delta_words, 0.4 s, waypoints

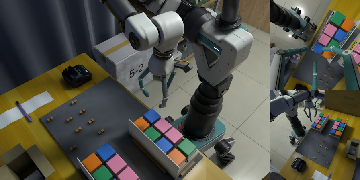R 80 642 530, 0 100 1, -75 0 -66, 62, tips 0 -37 199, 33 18 199, -33 18 199. Base. Camera 822, 0 75 66, 100 1 0

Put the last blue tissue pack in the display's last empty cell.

R right 24 up 46 away 21 tipaway 0 close 1t500500500i500500500m500500500 B500500500
